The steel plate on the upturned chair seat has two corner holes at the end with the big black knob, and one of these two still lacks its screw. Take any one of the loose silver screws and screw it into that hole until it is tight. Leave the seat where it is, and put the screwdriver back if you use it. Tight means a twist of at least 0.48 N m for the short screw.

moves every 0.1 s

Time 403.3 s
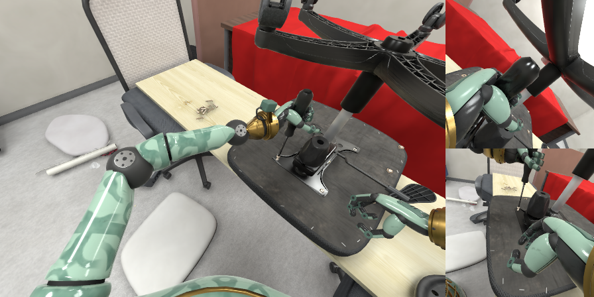C551 R570601281449586492485501599005t515527590i515552592m505536562e599595217 L557571330598499482482490402000t490484600i516474568m504472568e461568291

L500499512500460499500m501500499e531450481
L497499514500458501500t500499499
L495499513501459501500m501499498e546484477
L495500510501465501500i501500499m500499498e538506486
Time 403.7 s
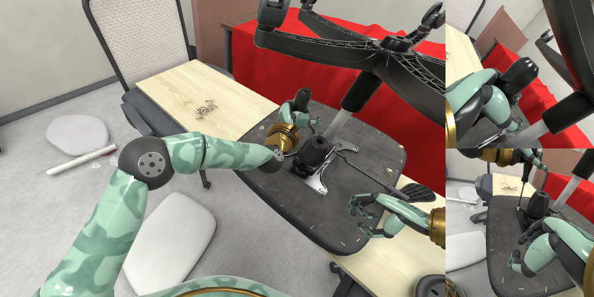C551 R570601281449586492485501599005t515527590i515552592m505536562e599595217 L555570339591499541541491409000t490484599i516473568m505472567e475552283

L496500506499474501500m500499498e528516493
L497501502499485500500e517515497
hold
hold
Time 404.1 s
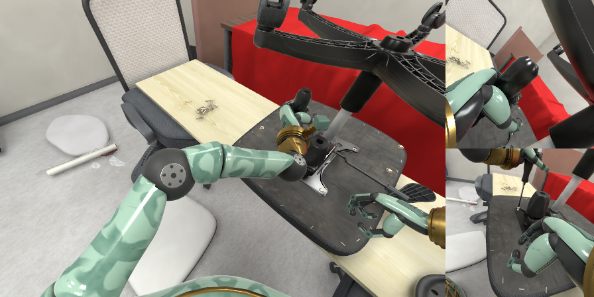C551 R570601281449586492485501599005t515527590i515552592m505536562e599595217 L554571341582500557557491418000t490483599i517473568m505471567e482556281

hold
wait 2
Li499499494m499500491
Li498499493m499500490
Li497499492
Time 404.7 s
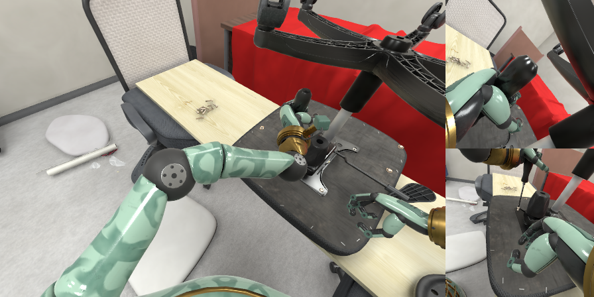C551 R570601281449586492485501599005t515527590i515552592m505536562e599595217 L554571341582500557557491418000t490484599i516472564m505472564e482556281

Lt500499500i497499492
Li498499491
hold
Lm500500494
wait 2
L500500497500506500500
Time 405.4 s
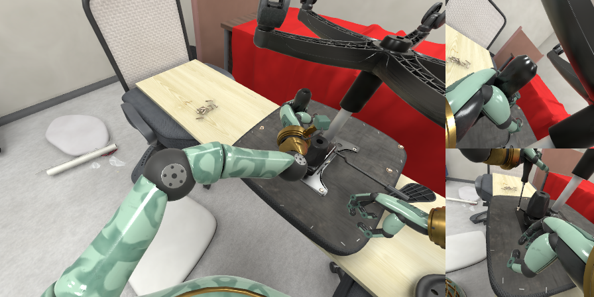C551 R570601281449586492485501599005t515527590i515552592m505536562e599595217 L554571340583500556556491418000t490484599i515472563m504472563e482556281

L501501495500515500500
L501501492500523499500
L501501490499530499500
L501502488499533500500
